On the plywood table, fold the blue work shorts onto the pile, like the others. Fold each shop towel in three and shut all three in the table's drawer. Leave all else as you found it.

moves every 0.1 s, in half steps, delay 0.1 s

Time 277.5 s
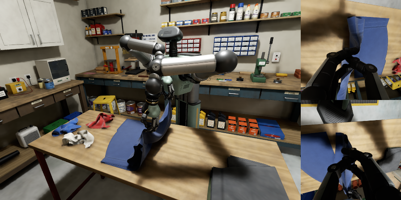C522 R525596490519598492589480459000t500507642i523487640m500517652r477487640e459511550 L494613425484599507410483541000t500496640i523508641m500483649r477507641e577532423

hold
hold
hold
hold
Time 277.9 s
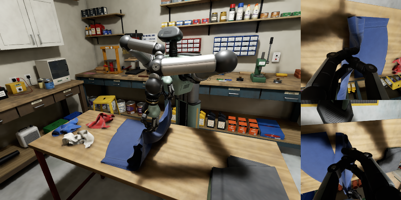C522 R525596490519598492589480459000t500505642i523487640m500517652r477487640e459511550 L494613425484599507410483541000t500496640i523508641m500483649r477507641e578532423

hold
R500500504 L500498504
R496504506498500498500 L496500506498500498500
R492508508496500494500 L492504506498500494500
R488516512494500490500 L486508508496500490500
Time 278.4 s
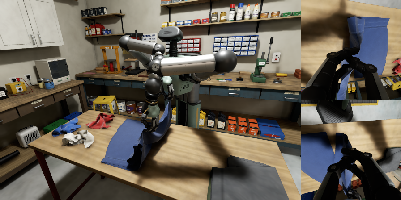C522 R524596491520598491589478459000t500506642i523487640m500517652r477487640e458511550 L493613425485599506410484541000t500496640i523508641m500483649r477507641e577532423

R482522516494500486500 L482512510494500486500
R478526518494500484500 L480516512492500482500
R478528520492500482500 L476518514490500480500
R478530520490500482500 L476518514490500480500
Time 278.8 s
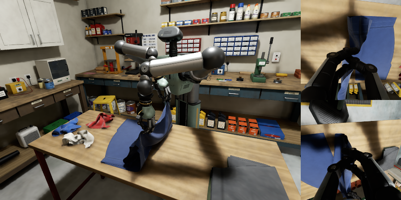C522 R520602493530595487586467461000t500505642i523487640m500517652r477487640e447518555 L490616427497600502409497541000t500496640i523508641m500483649r477507641e565528424

R478532520490500480500 L476518514490500480500
R478532520492500480500 L478518512490500482500
R478532520492500482500 L478518512492500482500e415492531
R480528518492500484500 L480516512492500482500e419492535
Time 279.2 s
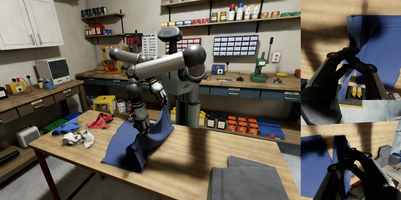C522 R516609497543588481580453463000t500506642i523487640m500517652r477487640e434530563 L484621429512599495410513541000t500496640i523508641m500483650r477507641e547525428

R482524516492500486500 L482514510492500484500e429494535
R488518514494500488500 L488510508494500488500e444494531
R492512510496500492500 L492506508496500492500e460494525
R498506506 L498502504e476498514
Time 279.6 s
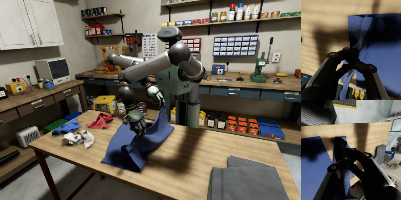C522 R512614500552582476575443466000t500506642i523487640m500517652r477487640e427540572 L481624430522597490412525540000t500496640i523508641m500483650r477507641e533523435

L500500502t500485490r500501500
hold
Rt500515490
Lm500527489r500502499
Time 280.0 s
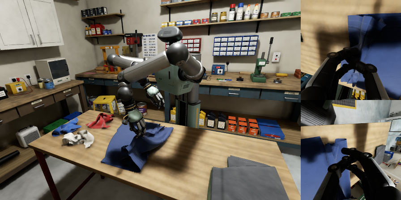C522 R512614500552582476575443466000t500507640i523487640m500516652r477487640e426541574 L481624430523597489412525540000t500496640i523508641m500483650r477507641e531523437

Rt500487505i500517507m500488495r500517507
hold
Ri500514505
Rr500506502
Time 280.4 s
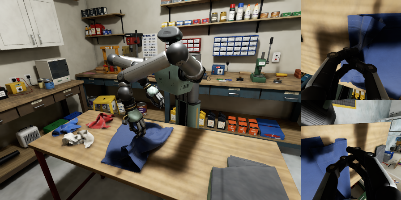C522 R512614500552582476575443466000t500500643i523500646m500512650r477501646e426541574 L481624430523597489412525540000t500496640i523508641m500483650r477508641e531523437

Rt500515491i500491495m500481491r500491495
Rt500498500i500501500m500494497r500501500
Rm500496498r500502501
Rt500495501
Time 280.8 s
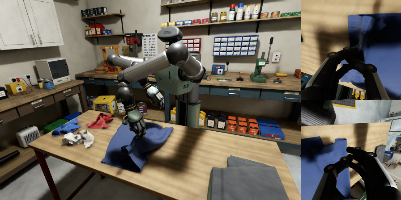C522 R512614500552582476575443466000t500497644i523500645m500510649r477500645e426541574 L481624430523597490412525540000t500496640i523508641m500483650r477508641e531523437

Rt500498500m500495498
Rt500500499i500501500m500495498
Rt500502499i500499500m500495498r500499500
Ri500499500
hold
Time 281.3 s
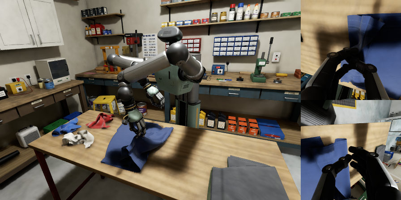C522 R512614500552582476575443466000t500494644i523503646m500508648r477503647e426541573 L481624430523597490412525540000t500496640i523508641m500483650r477508641e531523437

hold
hold
hold
hold
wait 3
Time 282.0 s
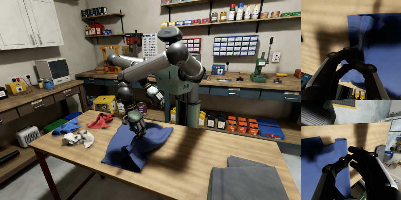C522 R512614500552582476575443466000t500494644i523503646m500508648r477502646e426541574 L481624430523597490412525540000t500496640i523508641m500483650r477508641e531523437

hold
hold
hold
hold
hold
Rt500501499
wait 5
Rt500502500
hold
hold
Rt500501499
Rm500496498
hold
hold
Rt500502499m500496498
hold
R496500500t500495501i500507501m500503500r500507501
R490502498500500498500t500477502i500518502m500513500r500518501
R482506496498500496500t500464501i500531501m500527500r500531501
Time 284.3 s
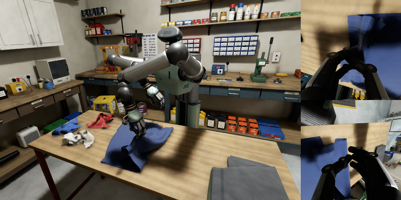C522 R512614500552582476575443466000t500494644i523504646m500509648r477504647e426541574 L481624430523597490412525540000t500496640i523508641m500483650r477508641e531523437

R472508494t500470501i500532500m500531499r500533500
R464510493498500496500t500477499i500523499
R460510491498500494500i500514499m500513499r500514499
R456510491496500494500m500506499r500506499
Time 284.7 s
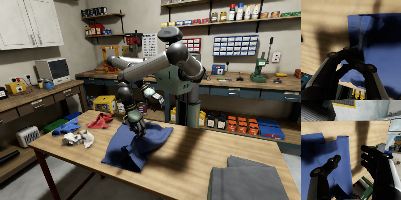C522 R506616498554580475573440467058t500462646i523536648m500538648r477537648e424544577 L481624430523597490412525540000t500496640i523508641m500483650r477508641e531523437

R454512489496500496500t500497499m500502499
R456512491498500496500
R458510491498500494500e494508516
R458512489498500494500
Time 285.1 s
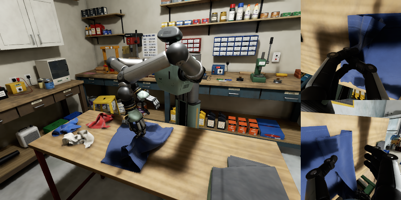C522 R496619495558577474571437468070t500455645i523543647m500543646r477543647e422548582 L481624430523597489412525540000t500496640i523508641m500483650r477508641e531523437

R458512489498500496500
R462512487498500496500
R464514485496500494500
R468516485496500494500
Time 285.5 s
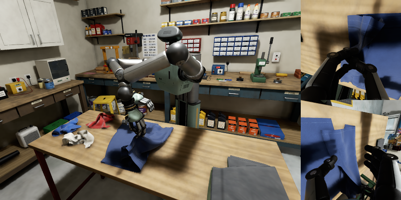C522 R487621492561575473568433469070t500455645i523543647m500543646r477543647e421550584 L481624430523597489412525540000t500496640i523508641m500483650r477508641e531523437

R472516482498502496500
R478516480498500496500
R482518476498500496500
R482522472
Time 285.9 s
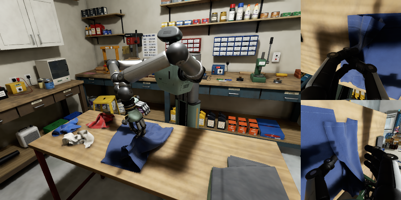C522 R480625488564571471565430471070t500455645i523543647m500543646r477543647e421554583 L481624430523597489412525540000t500496640i523508641m500483650r477508641e531523437

R481526468
R483528466
R483530466
R484532470
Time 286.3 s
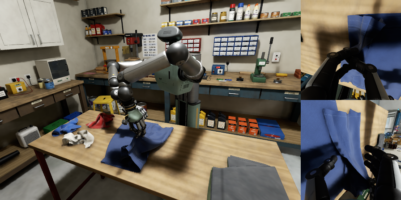C522 R476631481565571471564429471070t500455645i523543647m500543646r477543647e422557577 L481624430523597489412525540000t500496640i523508641m500483650r477508641e531523437

R484532472
R488530476
R492532482
R500532488
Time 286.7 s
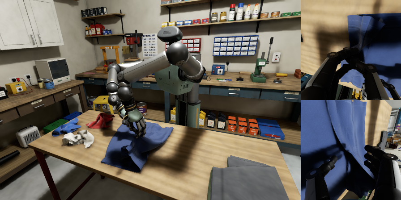C522 R473638474565571471564429471070t500455645i523543647m500543646r477543647e425561570 L481624430523597489412525540000t500496640i523508641m500483650r477508641e531523437

R508528492e510510482
R522524492
R534520489
R542512485
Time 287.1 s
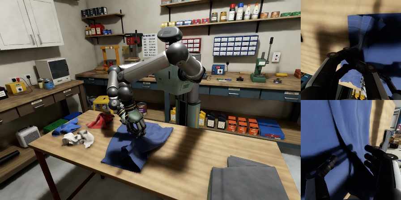C522 R474645472564571471564429471070t500455645i523543647m500543646r477543647e427564566 L481624430523597489412525540000t500496640i523508641m500483650r477508641e531523437

R544502487
R538498489
R534498493
R526498496
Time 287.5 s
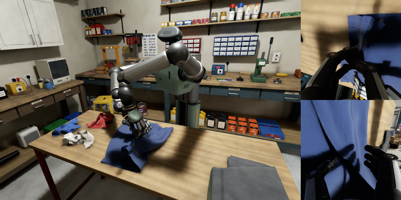C522 R483646468564571471565429471070t500455645i523543647m500543646r477543647e429566562 L481624430523597490412525540000t500496640i523508641m500483650r477508641e531523437

R520498498
R512498500
hold
hold
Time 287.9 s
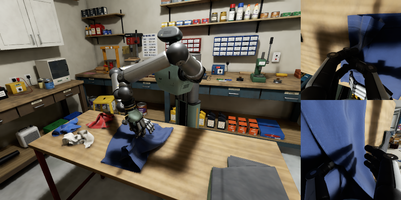C522 R487646467564571471565429471070t500455645i523543647m500543646r477543647e430567560 L481624430523597490412525540000t500496640i523508641m500483650r477508641e531523437

R504498512t500502500i500499500m500499500r500499500
R510500522
R514502530t500507500i500497500m500497500r500497500
R515502536t500503500m500497500
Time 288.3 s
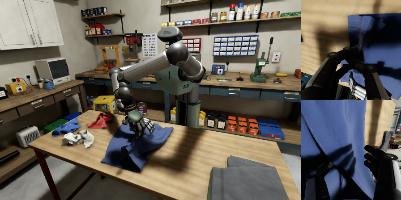C522 R488646469564571471565429471069t500456645i523542647m500542646r477542647e429567562 L481624430523597490412525540000t500496640i523508641m500483650r477508641e531523437

R517500540t500505500i500495500m500495500r500495500
R519500542t500505500i500495500m500495500r500495500
R521500544i500495500m500495500r500495500
R519500544t500505500i500495500m500495500r500495500
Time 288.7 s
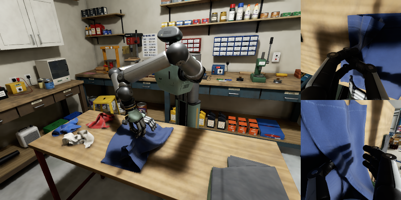C522 R492647477564571471565429471059t500461645i523538647m500538646r477538647e426568568 L481624430523597490412525540000t500495640i523508641m500483650r477508640e531523437

R517500542t500505500i500495500m500495500r500495500e490498526
R517500542t500505500i500495500m500495500r500495500e490500522
R515500540t500505500i500494500m500495500r500495500e490502522
R513498538t500505500i500494500m500495500r500495500e492500524
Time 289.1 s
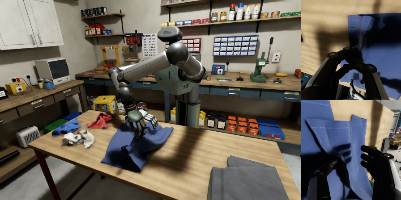C522 R495647486564571471565429471048t500466645i523532647m500532646r477532647e424569574 L481624430523597490412525540000t500495640i523508641m500483650r477509640e531523437

R509498532t500505500i500494500m500495500r500495500
R506498528t500505500i500494500m500495500r500494500
R504502524t500505500i500495500m500495500r500494500
R500498518t500505500i500495500m500495500r500494500
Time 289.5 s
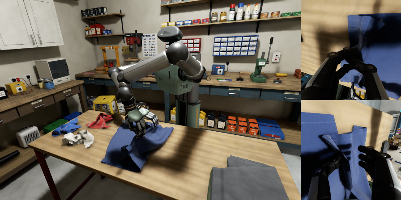C522 R497647492564571471565429471038t500471645i523526647m500527646r477527647e422569579 L481624430523597490412525540000t500495640i523508641m500483650r477509640e531523437

R496500512t500505500i500495500m500495500r500494500
R496500508t500505500i500495500m500495500r500494500
R498500506t500505500i500495500m500495500r500495500
R496500506t500505500i500494500m500495500r500495500
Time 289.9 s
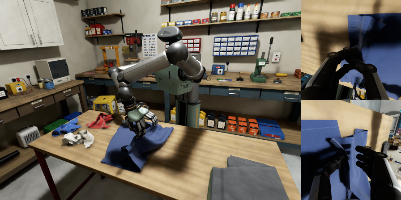C522 R496648495564571471564429471026t500477645i523520647m500521646r477519647e421569581 L481624430523597490412525540000t500495640i523508641m500483650r477509640e531523437

R494502504t500505500i500494500m500495500r500494500
R494504504t500504500i500494500m500495500r500494500
Rt500505500i500494499m500495500r500494499
Rt500504500i500494499m500495500r500494499
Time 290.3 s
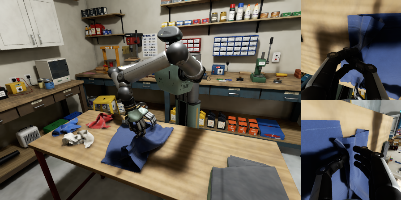C522 R495648496564571471565429471015t500482645i523513647m500515646r477513647e421569582 L481624430523597489412525540000t500495640i523508641m500483650r477509640e531523437

Rt500505500i500494500m500495500r500495500
Rt500505500i500495500m500495500r500496500
Rt500505500i500495500m500495500r500496500
Rt500505500i500495500m500495500r500495500
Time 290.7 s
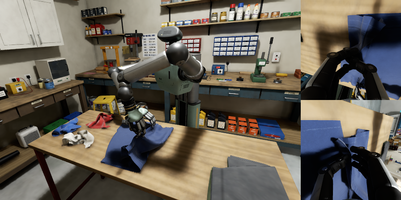C522 R495648496564571471564429471005t500487645i523507647m500510647r477507647e421569582 L481624430523597489412525540000t500495640i523508641m500483650r477509640e531523437

Rt500505500i500495500m500495500r500495500
Rt500505500m500494500r500495500
Rt500506500
Rt500503499m500497499r500499500
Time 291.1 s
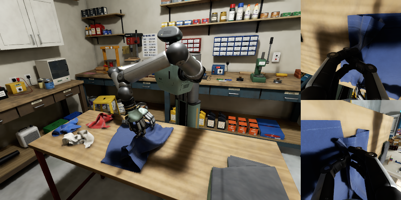C522 R495648496564571471565429471000t500489646i523501647m500507648r477502647e421569582 L481624430523597490412525540000t500495640i523508641m500483650r477509640e531523437

Rt500509496i500496499m500493497r500497499
Rt500514493i500494497m500490495r500494497
Rt500516492i500493497m500488495r500493497
hold
hold
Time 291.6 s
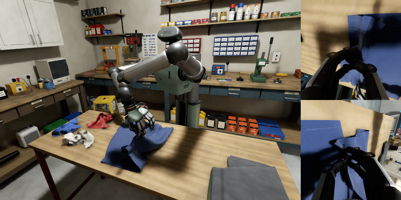C522 R495648496564571471565429471000t500492646i523496645m500508648r477496645e421569582 L481624430523597490412525540000t500495640i523508641m500483650r477509640e531523437

hold
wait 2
R498496504 L498500504
R494492506 L492502508
R488486510 L486504512500500502500
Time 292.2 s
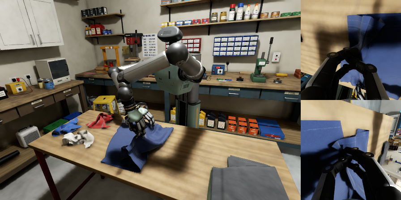C522 R495648496564571471565429471000t500493645i523493644m500508649r477494644e421569582 L480624430523597490412525540000t500495640i523508641m500483650r477509640e531523437

R484480514 L482506514
R482476516 L480506514502500502500
R478472518 L476508516502500504500
R476474518 L474510518
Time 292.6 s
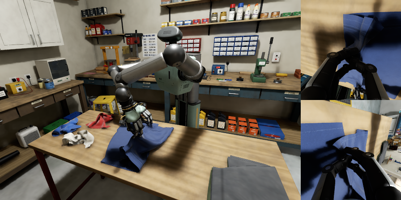C522 R491644498564571471564429471000t500493645i523493644m500509649r477494644e420566586 L476626433522597490411524540000t500495640i523508641m500483650r477509640e528524438

R478478518 L476510518500500504500
R476482518 L474510518
R474488518 L474510518502500502500
R474494518e496488520 L474510518502502502500
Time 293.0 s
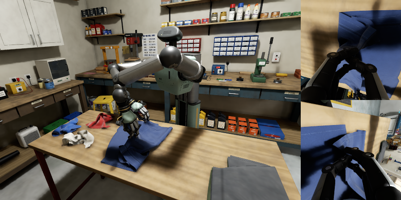C522 R486640502564571471564429471000t500493645i523493644m500509649r477494644e419563592 L470629436520598491411522540000t500495640i523509640m500483650r477509640e523526440

R474498520e498488520 L474508518
R474498520 L474508518500500502500
R472500520 L474508518
R470502520 L474510518500500502500
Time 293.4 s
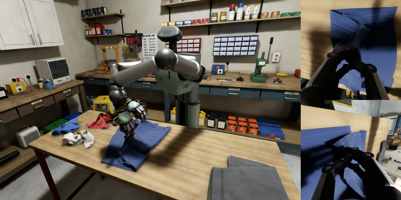C522 R479639506564571471564429471000t500493645i523493644m500509649r477494644e418561597 L464631440518598491411520541000t500495640i523509640m500483650r477509640e518528442

R470500520 L474510518
R472500520 L474510518502500502500
R470500520 L472508518
R470500520 L474508518500500502500
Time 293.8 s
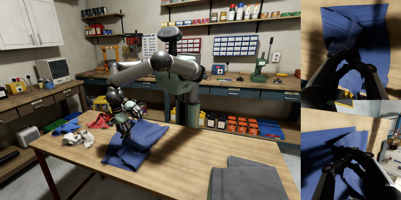C522 R473640510564571471564429471000t500493645i523493644m500509649r477494644e418560603 L457633443517598492411519541000t500495640i523509640m500483650r477509640e513531446

R470500520 L474510518500500502500
R470502520 L474510518
R470502520 L474510516500500502500
R472502520 L476512516
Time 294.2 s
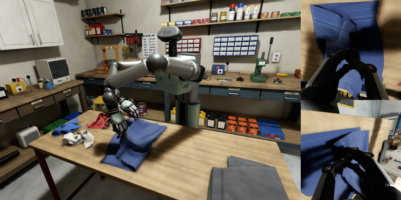C522 R466640515564571471564429471000t500493645i523493644m500509649r477494644e418559607 L451636447517598492411518541000t500495640i523509640m500483650r477509640e508534450

R472502520e500490512 L476512516500500502500
R472502520 L476512516
R472504518 L478514516
R474508518 L478514514
